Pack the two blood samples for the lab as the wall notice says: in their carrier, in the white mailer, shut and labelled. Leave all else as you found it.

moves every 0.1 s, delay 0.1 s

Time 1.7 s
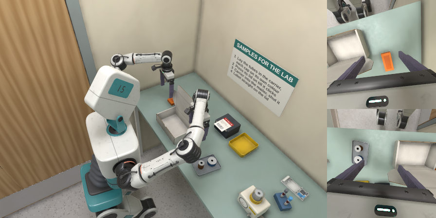C546 R545759458500600500460500592128e523703387 L503762548500600500460500592128e429707553

hold
R500498500 L500498500
R500492500e500492500 L500492500e500492500
R500484500e500483500 L500483500e500483500
R500477500e500478500 L500477500e500478500
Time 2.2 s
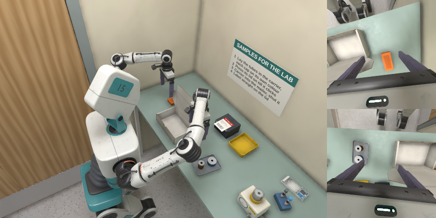C546 R545755458500600500460500592128e523699387 L503758548500600500460500592128e429703552

R500473500e499477501 L500473500e501477499
R500476500e499478501 L500476500e500478499
R500479500e500479500 L500479500e500479500
R500479500e500479500 L500480500e500479500
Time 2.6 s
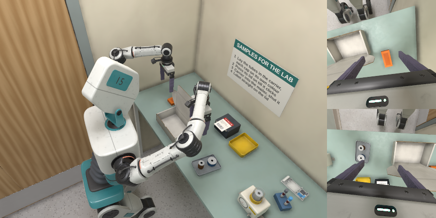C546 R544745458500600500460500592128e523692387 L503749548500600500460500592128e429696552

R500479500e500479500 L500480500e500479500
R500480500e500480500 L500480500e500480500
R500481500e500480500 L500481500e500480500
R500485500e501481499 L500484500e499481501
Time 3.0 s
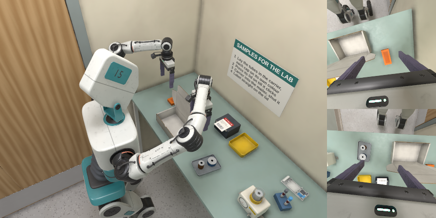C546 R545736458500600500460500592128e523683387 L503740548500600500460500592128e429687552

R500491500e502487499 L500491500e499487502
L500498500
hold
hold
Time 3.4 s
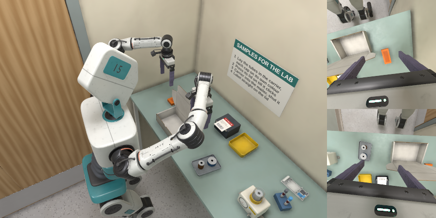C546 R545733458500600500460500592128e523677387 L503737548500600500460500592128e429681553

hold
R500499499500500500496 L500498499500500499500
R503498494501500497500 L503497496501501497500
R506496487503499494487 L506494493502501493500
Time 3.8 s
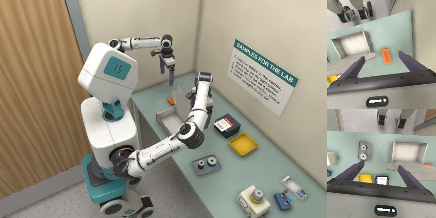C546 R545733457502600501460500592128e523677385 L504736548502600500461500592128e428681553

R511492477505499490500 L509488486504502487500
R515488469507499486487 L513483480506503482500
R519485460509498482500e490495437 L517479475508504477500
R521483456510497479491 L519477472508505474500
